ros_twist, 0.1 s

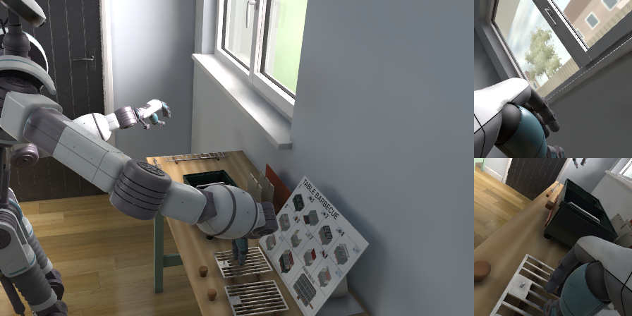R 646 -400 50, 0 0 -100, 14 99 0, 15, tips 20 42 153, 30 74 154, 5 80 155. L 650 550 185, 60 41 -69, -56 -40 -73, 24, tips 22 -36 153, 30 -80 155, 6 -81 155. Base. Camera 42 -1601 1053, 38 82 -43, 92 -39 7

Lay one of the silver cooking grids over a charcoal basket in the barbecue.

right_twist: {linear: {x: 0.002, y: -0.002, z: 0.015}, angular: {x: 0.00, y: 0.00, z: 0.00}}
right_gripper: {position: 0.000}
right_thumb: {thumb_x: 0.000, thumb_y: 0.000, thumb_z: 0.000}
right_index: {index_x: 0.000, index_y: 0.000, index_z: 0.000}
right_middle: {middle_x: 0.000, middle_y: 0.000, middle_z: 0.000}
left_twist: {linear: {x: 0.000, y: 0.000, z: 0.000}, angular: {x: 0.00, y: 0.00, z: 0.00}}
left_gripper: {position: 0.025}
left_thumb: {thumb_x: 0.000, thumb_y: 0.000, thumb_z: 0.000}
left_index: {index_x: 0.000, index_y: 0.000, index_z: 0.000}
left_middle: {middle_x: 0.000, middle_y: 0.000, middle_z: 0.000}
cmd_vel: {linear: {x: 0.000, y: 0.000}, angular: {z: 0.00}}
